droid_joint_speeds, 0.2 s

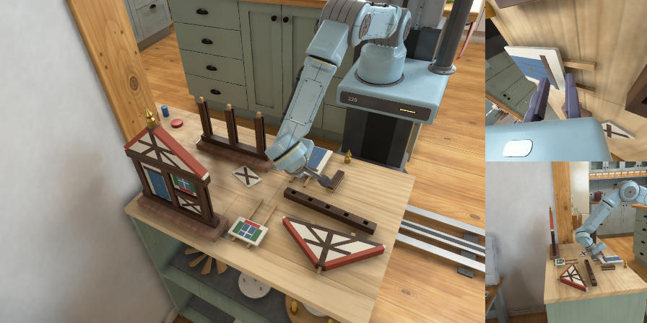R joints 4 64 -5 78 -24 83 58, 567 -67 21, -53 0 -85, 85 0 -53, 26. Torso joints 475. Base. Camera 1226 212 716, -60 -44 -67, -52 85 -9

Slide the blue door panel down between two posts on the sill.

[-0.04, 0.11, -0.06, -0.02, -0.24, 0.55, -0.22, 0.64, 0.000, 0.000, 0.000, 0.00]
